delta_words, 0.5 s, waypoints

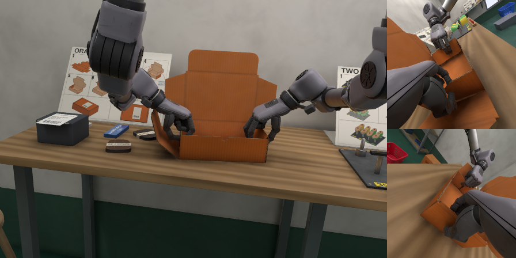R 226 322 970, -7 98 18, -100 -6 -3, 28, tips 15 29 124, 23 72 125, 5 71 125, -11 41 63, -27 38 56. L -16 336 971, 16 99 1, -97 16 -21, 0, tips 15 -37 108, 21 -50 109, 5 -45 63, -12 -43 55, -28 -40 51. Base. Camera 371, 2 29 96, 100 -6 0

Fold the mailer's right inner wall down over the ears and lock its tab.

R right 2 down 1 tipaway 0 close 19t500504499i500494499m500496499r500499500l500500500 L right 1 down 2 near 1 tipnear 1 open 1t503487493i499513491m500500500r500500500l500500500 B500500500
